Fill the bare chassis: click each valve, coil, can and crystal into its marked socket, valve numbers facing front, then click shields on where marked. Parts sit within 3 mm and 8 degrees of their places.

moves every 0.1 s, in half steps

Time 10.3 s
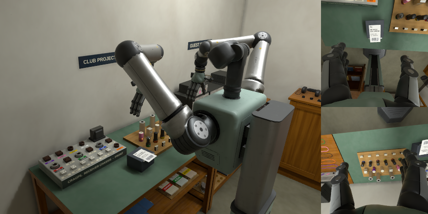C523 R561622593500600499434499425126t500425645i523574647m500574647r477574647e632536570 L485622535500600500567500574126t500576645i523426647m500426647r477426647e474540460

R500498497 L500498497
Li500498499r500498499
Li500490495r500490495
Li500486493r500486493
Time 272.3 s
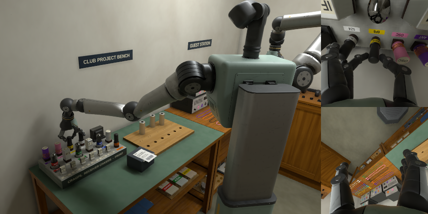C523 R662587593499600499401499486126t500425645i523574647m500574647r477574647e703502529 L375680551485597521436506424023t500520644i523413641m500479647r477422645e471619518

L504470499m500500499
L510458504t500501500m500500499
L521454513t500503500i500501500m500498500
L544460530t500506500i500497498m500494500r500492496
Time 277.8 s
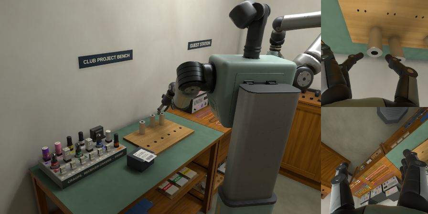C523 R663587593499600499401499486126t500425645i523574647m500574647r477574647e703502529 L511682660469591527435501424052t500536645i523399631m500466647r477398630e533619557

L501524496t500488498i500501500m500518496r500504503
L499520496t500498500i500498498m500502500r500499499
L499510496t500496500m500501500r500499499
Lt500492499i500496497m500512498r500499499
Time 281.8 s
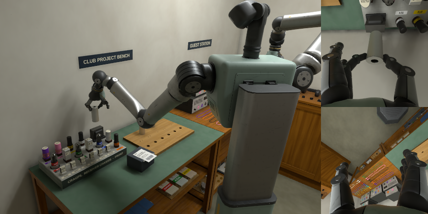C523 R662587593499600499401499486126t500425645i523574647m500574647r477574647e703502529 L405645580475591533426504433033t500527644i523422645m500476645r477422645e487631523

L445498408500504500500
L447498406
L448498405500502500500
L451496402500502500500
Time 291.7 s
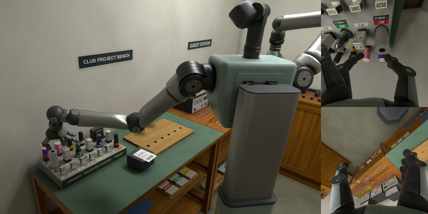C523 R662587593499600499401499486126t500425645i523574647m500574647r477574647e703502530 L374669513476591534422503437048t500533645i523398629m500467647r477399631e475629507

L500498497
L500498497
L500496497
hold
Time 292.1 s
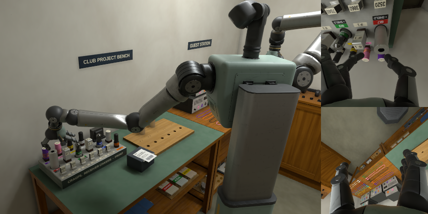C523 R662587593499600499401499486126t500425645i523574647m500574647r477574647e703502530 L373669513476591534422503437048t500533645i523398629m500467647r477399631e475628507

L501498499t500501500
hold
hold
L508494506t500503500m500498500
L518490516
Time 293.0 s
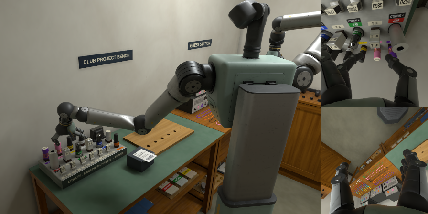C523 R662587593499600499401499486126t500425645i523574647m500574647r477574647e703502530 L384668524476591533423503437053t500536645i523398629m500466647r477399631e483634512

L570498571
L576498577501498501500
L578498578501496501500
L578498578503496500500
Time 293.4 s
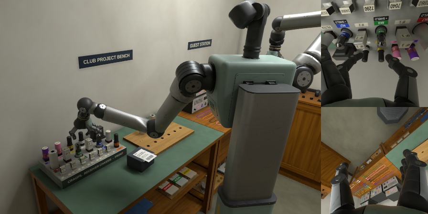C523 R662587593499600499401499486126t500425645i523574647m500574647r477574647e703502530 L400668541474591533424502434053t500536645i523398629m500466647r477399631e499641517

L578500578503496500500
L576500577503496503500
L575500578503494503500
L578500578
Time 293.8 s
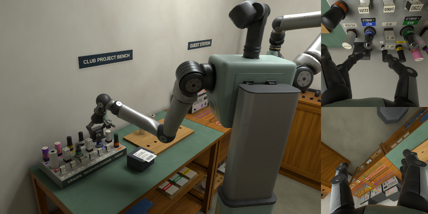C523 R662587593499600499401499486126t500425645i523574647m500574647r477574647e703502530 L416668558471590533427502431053t500536645i523398629m500466647r477399631e512646515

L576500577503496503500
L576500579503494503500
L576498579504494501500
L573498577504496501500
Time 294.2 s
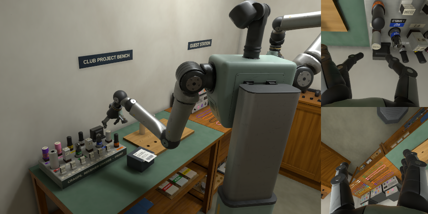C523 R662587593499600499401499486126t500425645i523574647m500574647r477574647e703502530 L433668576468589533430502428053t500536645i523398629m500466647r477399631e517650507

L575500578501496501500
L576500577501496501500
L578502578504496501500
L576504579504496501500
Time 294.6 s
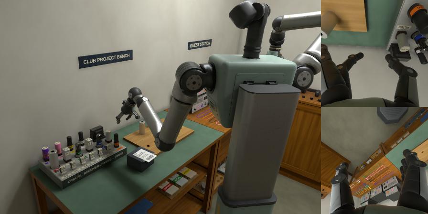C523 R662587593499600499401499486126t500425645i523574647m500574647r477574647e703502530 L450668593465588533433501426053t500536645i523398629m500466647r477399631e511649501

L576506577
L576506577501498501500
L576510577
L572516575501498499500
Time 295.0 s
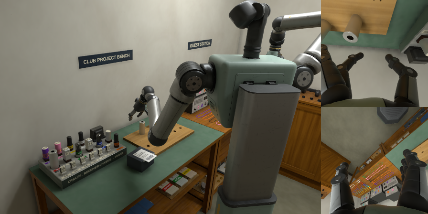C523 R662587593499600499401499486126t500425645i523574647m500574647r477574647e703502530 L466670610463587532435500424053t500536645i523398629m500466647r477399631e502646506

L563522567501498499500
L554526554e511490548
L537530534e520496534
L520530517e523502517
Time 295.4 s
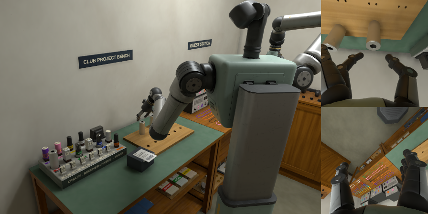C523 R663587593499600499401499486126t500425645i523574647m500574647r477574647e703502529 L476677621463587532436501424053t500536645i523398629m500466647r477399631e503643515

L507524504
L503516500
hold
hold
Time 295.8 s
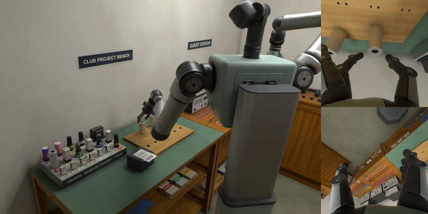C523 R662587593499600499401499486126t500425645i523574647m500574647r477574647e703502529 L476680622463587532435501424053t500536645i523398629m500466647r477399631e505644516

hold
hold
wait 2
L500508497
L499518499t500498500m500502500r500498498
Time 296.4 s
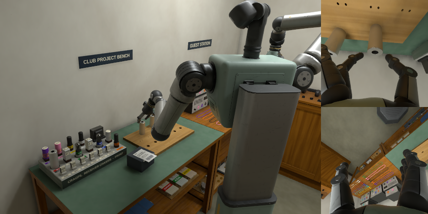C523 R662587593499600499401499486126t500425645i523574647m500574647r477574647e703502529 L476681622463587533435501424053t500536645i523398629m500466647r477399631e505644515

L499524499t500496499m500505499
L500526497t500488498i500504503m500517496r500501500
L500520497t500497500i500500499m500502500r500498498
L500512497t500496500i500499499m500502501
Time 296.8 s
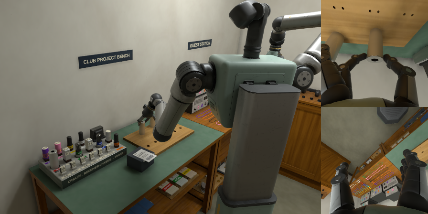C523 R662587593499600499401499486126t500425645i523574647m500574647r477574647e703502529 L476686622463587532435501424039t500530645i523400631m500473646r477402633e507645515

Lt500492499i500499499m500511498
L499500499t500475492i500502502m500536485r500499499
Lt500462482i500506505m500552467r500503502
Lt500460479i500506505m500553463r500506504
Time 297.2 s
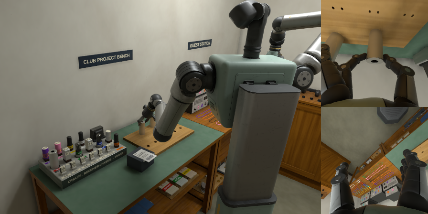C523 R662587593499600499401499486126t500425645i523574647m500574647r477574647e703502530 L476687622463587532435501424033t500527644i523401632m500476646r477405635e508645515

L500496497t500460478i500506505m500554462r500505504
L500490497t500461479i500506505r500503502
L500482497i500507505r500501501
L499472499i500507504
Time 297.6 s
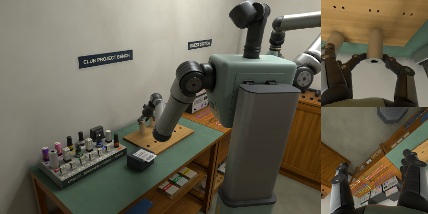C523 R662587593499600499401499486126t500425645i523574647m500574647r477574647e703502529 L476684621463587533435501424033t500526644i523409638m500476646r477410639e507645515

L497464497i500507504r500502501
L496452493i500507504r500501501
L492440489i500507504r500501501
L482430479i500507504r500502501
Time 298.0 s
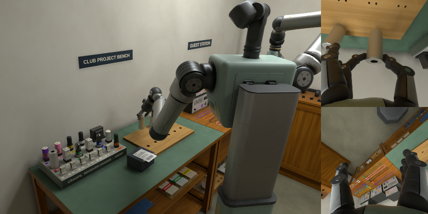C523 R662587593499600499401499486126t500425645i523574647m500574647r477574647e703502529 L475673620463587533435501424033t500526644i523417642m500476646r477411640e503643515

L470424467i500506503r500501500
L458428455
L446436443500502500500
L438448435500504500500
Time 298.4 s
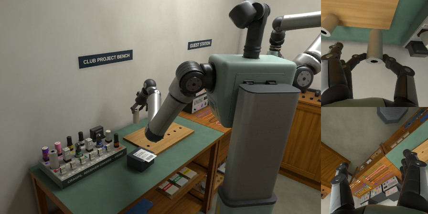C523 R662587593499600499401499486126t500425645i523574647m500574647r477574647e703502529 L465658610464587533434501425033t500526644i523421645m500476646r477417643e498643510

L434458430500504500500
L431468428500504500500e510510476
L428476425500504500500
L428484428500504500500
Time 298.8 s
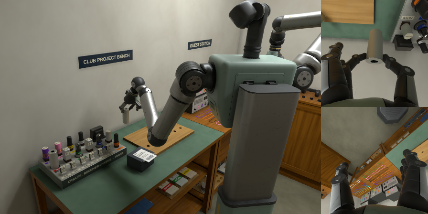C523 R662587593499600499401499486126t500425645i523574647m500574647r477574647e703502530 L449652594465587535432502427033t500526644i523421645m500476646r477417644e501646505

L425488425500506500500
L424492423500506500500
L427496423500506500500
L427498423500506500500
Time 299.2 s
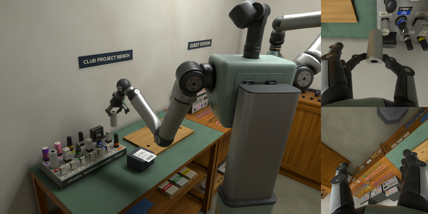C523 R662587593499600499401499486126t500425645i523574647m500574647r477574647e703502530 L433651578468587538428504431033t500526644i523421645m500476646r477417644e509648508

L425498425500506500500
L424498423500506500500
L427498423500506500500
L425496422500504500500
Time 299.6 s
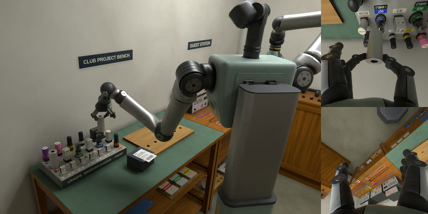C523 R662587593499600499401499486126t500425645i523574647m500574647r477574647e703502530 L417652562471587540424505435033t500526644i523421645m500476646r477417644e509645516

L425496422500504500500
L425498422500504500500
L428498425
L435498432499502501500
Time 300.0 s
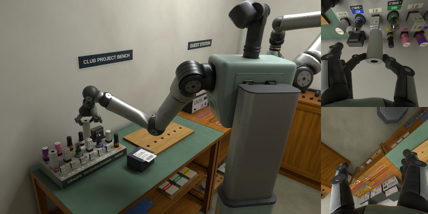C523 R662587593499600499401499486126t500425645i523574647m500574647r477574647e703502530 L401652546472587541422505437033t500526644i523421645m500476646r477417644e499640521

L445500442
L461500455
L472502466
L486506483
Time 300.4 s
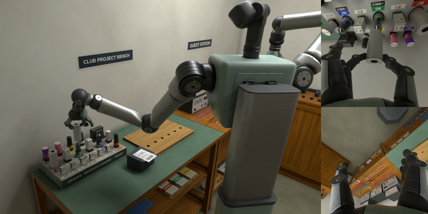C523 R662587593499600499401499486126t500425645i523574647m500574647r477574647e703502530 L393653537472587541422505438033t500526644i523421645m500476646r477417644e492636520

L496508493
hold
hold
hold
hold
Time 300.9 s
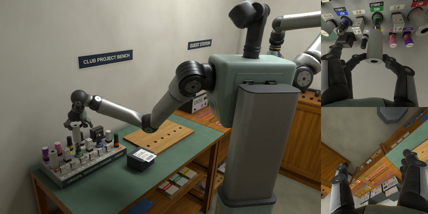C523 R662587593499600499401499486126t500425645i523574647m500574647r477574647e703502530 L392654537472587541422504437033t500526644i523421645m500476646r477417644e491636520

hold
L504498499
hold
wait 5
L501506499
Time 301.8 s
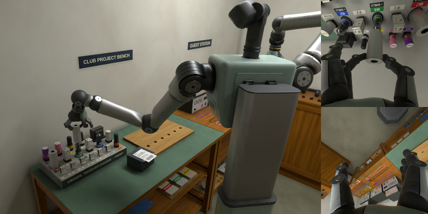C523 R662587593499600499401499486126t500425645i523574647m500574647r477574647e703502530 L393654537472587541422504437033t500526644i523421645m500476646r477417644e492636520

L500514497499502501500
L500524497
L500532497500500503500
L501544499
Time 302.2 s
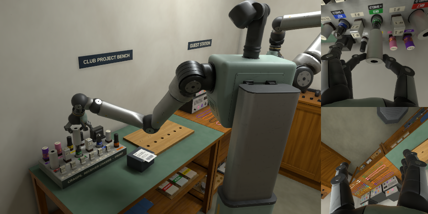C523 R662587593499600499401499486126t500425645i523574647m500574647r477574647e703502530 L392659537471587540422503438033t500526644i523421645m500476646r477417644e493637520

L501552499
L501550499
L501538499
L503526497
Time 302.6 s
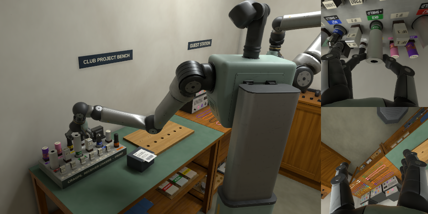C523 R662587593499600499401499486126t500425645i523574647m500574647r477574647e703502530 L392670537471587540422503438033t500526644i523421645m500476646r477417644e496638521

L503514497
hold
hold
L500498497
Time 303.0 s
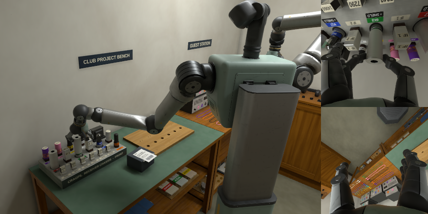C523 R662587593499600499401499486126t500425645i523574647m500574647r477574647e703502530 L393672537471587540422503438033t500526644i523421645m500476646r477417644e497638522

hold
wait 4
L504500499
L504502499
L503504497
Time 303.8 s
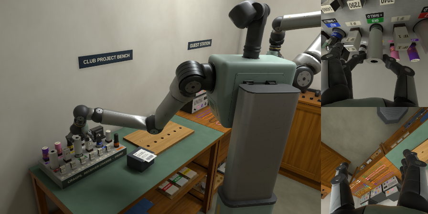C523 R662587593499600499401499486126t500425645i523574647m500574647r477574647e703502530 L393673537471587540422503438033t500526644i523421645m500476646r477417644e497638522

L503508497t500463482i500502501m500552465
L501510499t500468486m500547473r500495497
L501512499t500474490i500503501m500540480r500496497
L501512499t500480494m500532487
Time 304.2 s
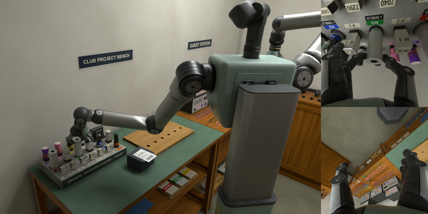C523 R662587593499600499401499486126t500425645i523574647m500574647r477574647e703502530 L393676537471587540422503438033t500526644i523424646m500475646r477416643e498638522

L501512499t500483495i500501500m500529489r500496498
Lt500484496i500499500m500526491
Lt500485496m500523492
Lt500486496m500521493
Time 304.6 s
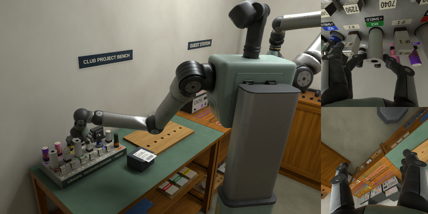C523 R662587593499600499401499486126t500425645i523574647m500574647r477574647e703502530 L393677537471587540422503438035t500528645i523423646m500475646r477412641e498638522

Lt500487497m500519494
Lt500491498m500514496r500501500
Lt500497499m500505499r500501500
Lt500500499m500499500
Lt500501500r500499500
Lr500500501
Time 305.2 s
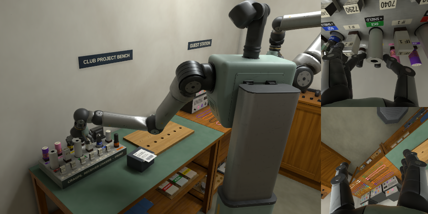C523 R662587593499600499401499486126t500425645i523574647m500574647r477574647e703502530 L393677537471587540422503438039t500529645i523423646m500473647r477412640e498638522

Lt500501500m500500499r500499500
Lt500503500m500498500r500501500
Lt500503500
Lm500498500
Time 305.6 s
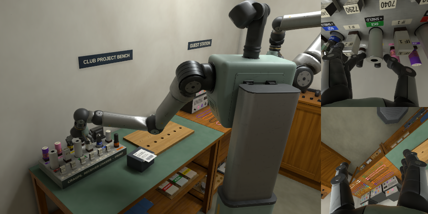C523 R662587593499600499401499486126t500425645i523574647m500574647r477574647e703502530 L393677537471587540422503438042t500532645i523423646m500472646r477413641e498638522

Lt500501500i500489494m500498500r500493495
L501496499i500483490m500497500r500489492
L501482499t500502500i500483489m500497500r500488491
L504468499i500487491m500497500r500490493
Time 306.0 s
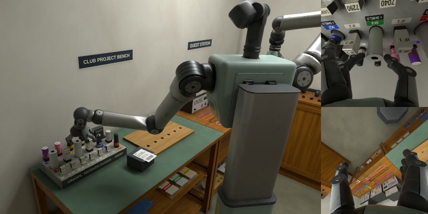C523 R662587593499600499401499486126t500425645i523574647m500574647r477574647e703502530 L393675537471587540422503438046t500533645i523408637m500469646r477403634e498638522

L506466500i500490493r500493495
L510472504
L516484510i500495496
L520494514
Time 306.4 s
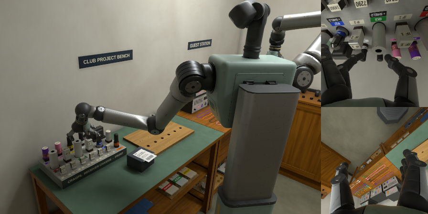C523 R662587593499600499401499486126t500425645i523574647m500574647r477574647e703502530 L395670539471587540422503438048t500534645i523399631m500468646r477399630e499639522

L516502510i500498498r500499499
L507504504
L503510500
L504516501r500498498
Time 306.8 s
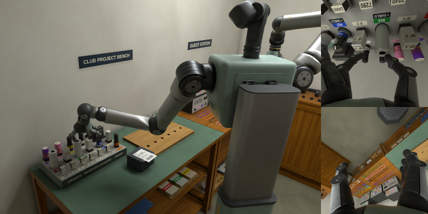C523 R662587593499600499401499486126t500425645i523574647m500574647r477574647e703502530 L397672540471587540422502438049t500534645i523398629m500468646r477399631e501639522

L508520503
L511530506
L510538507
L510544507
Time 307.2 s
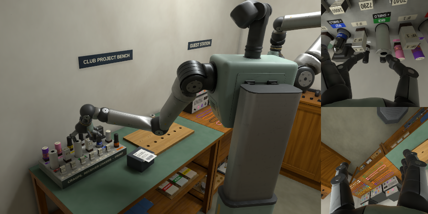C523 R663588593499600499401499486126t500425645i523574647m500574647r477574647e703502530 L397673540467586539422498438052t500537644i523398629m500468646r477399631e503640522

L508544506t500497501
Lt500496501
Lt500494501
Lt500493501
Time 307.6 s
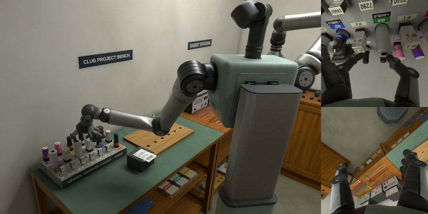C523 R663588593499600499401499486126t500425645i523574647m500574647r477574647e703502530 L398673541466586538422496438052t500538644i523398629m500468646r477399631e504641522

L506538503t500493502
L501520499t500492502
L497502494
L494486494t500491501
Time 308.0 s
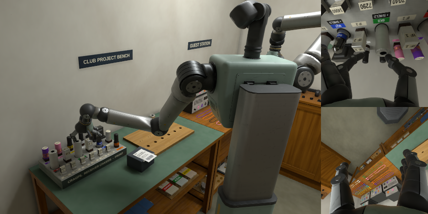C523 R662588593499600499401499485126t500425645i523574647m500574647r477574647e703502530 L397672540469587539422500438049t500534646i523398629m500468646r477399631e503641522

L496476496
L499476496t500497499
Lt500503499
Lt500505499
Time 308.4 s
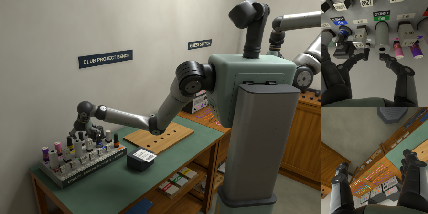C523 R662587593499600499401499486126t500425645i523574647m500574647r477574647e703502530 L397669540471587540422502438045t500530645i523398629m500468646r477399631e500639522

hold
hold
L500500497
L499500496
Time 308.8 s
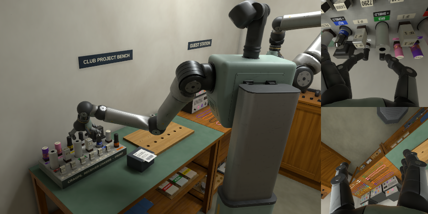C523 R662587593499600499401499486126t500425645i523574647m500574647r477574647e703502530 L397669540471587540422503438049t500534645i523398629m500468646r477399631e500639522

L499500496
hold
hold
L508496506t500502500m500498500
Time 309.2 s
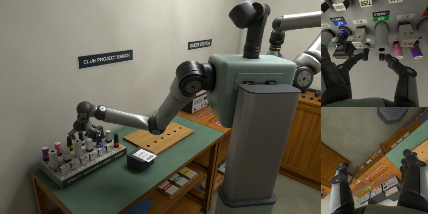C523 R662587593499600499401499486126t500425645i523574647m500574647r477574647e703502530 L396669540471587540422503438049t500534645i523398629m500468646r477399631e500639522

L516492516
L528492528
L539496543
L551498554500498500500
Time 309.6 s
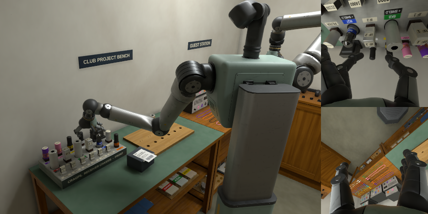C523 R662587593499600499401499486126t500425645i523574647m500574647r477574647e703502530 L403668547471587540422503438052t500536645i523398629m500466646r477399631e505641523

L558496564
L568496574500498500500
L570498579500498500500
L572500581501496501500
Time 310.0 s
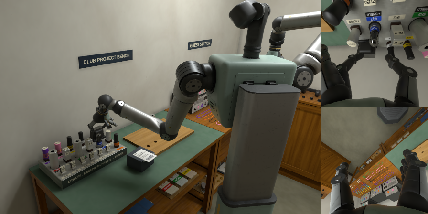C523 R662587593499600499401499486126t500425645i523574647m500574647r477574647e703502530 L417668564470587539423502436052t500536645i523398629m500466646r477399631e515645519

L572498581501496501500
L570498579501496499500
L570498579501496499500
L570498579500496500500
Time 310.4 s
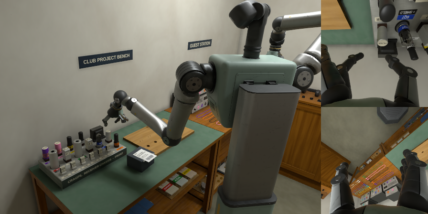C523 R662587593499600499401499486126t500425645i523574647m500574647r477574647e703502530 L433668582468587537426502433052t500536645i523398629m500466646r477399631e519649512

L572500581500496500500
L572500581501494499500
L570500579503494500500
L572500581501496501500
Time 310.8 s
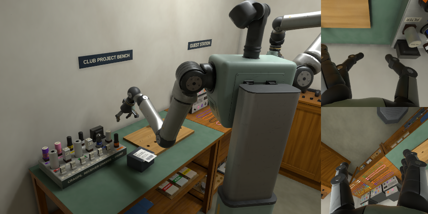C523 R662587593499600499401499486126t500425645i523574647m500574647r477574647e703502530 L448668599466587536429501429052t500536645i523398629m500466646r477399631e512648507

L573500582500496500500
L570498579501496499500
L572500578501496499500
L572500578500496500500
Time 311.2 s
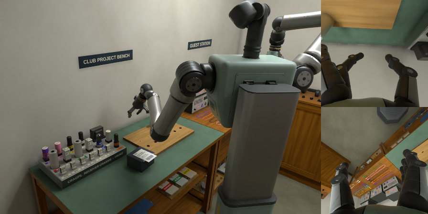C523 R662587593499600499401499486126t500425645i523574647m500574647r477574647e703502530 L464668617464587534432501426052t500536645i523398629m500466646r477399631e504644514

L570502579500496500500e500472571
L570504579501496499500
L572506578501496499500
L570510579
